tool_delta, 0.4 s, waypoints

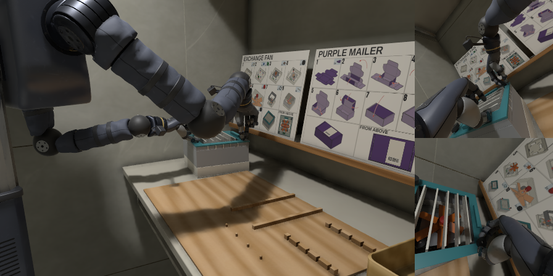R 121 250 1151, -1 100 -1, 33 1 95, 16, tips 13 33 124, 24 65 125, 6 64 125, -10 40 65, -21 39 59. L -36 244 1132, 63 69 36, -59 73 -35, 11, tips 15 -29 124, 15 -66 125, 6 -44 74, -10 -40 66, -21 -40 59. Base. Camera 1189, -1 22 98, 100 3 0

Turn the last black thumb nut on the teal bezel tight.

R500502501498500587484t509533485i498484495m499481492r500500496l501501496 L498506507499499500520t498521502i500500500m500500500r500500500l500500500 B500500500
